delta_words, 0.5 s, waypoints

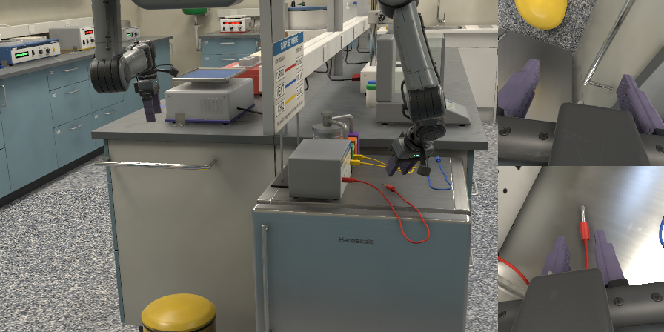R 378 491 1696, -22 72 65, 95 1 31, 32. L -331 408 2163, 8 99 7, 6 -7 100, 94. Base. Camera 562, -1 27 96, 100 3 0

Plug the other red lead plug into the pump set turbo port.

R left 6 down 52 away 28 cw 2 L right 1 away 1 B500500500
